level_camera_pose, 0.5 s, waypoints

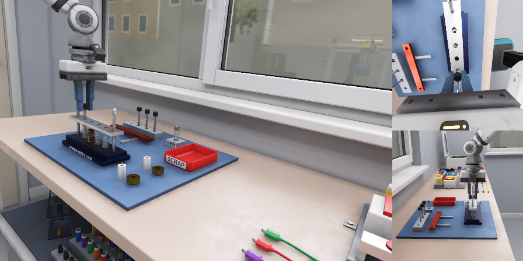R -296 150 710, 0 100 1, -62 1 -78, 17. Base. Camera 284, 3 26 97, 99 -10 0
R426538427500600501438501422017 B500500500

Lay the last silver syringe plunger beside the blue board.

R427523432501600501438501422011
